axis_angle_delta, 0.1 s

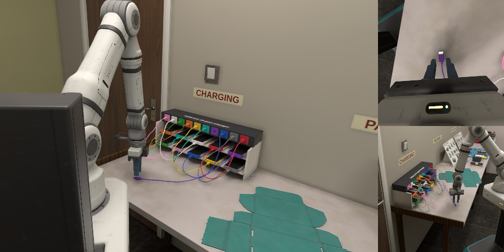R 386 -168 42, -1 0 -100, 95 -31 0, 24. Base. Camera -480 -135 537, 91 -26 -31, -25 -97 7

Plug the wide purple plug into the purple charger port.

position: -0.1 -0.3 -1.6; rotation: -0.05 -0.05 -1.00 0.5
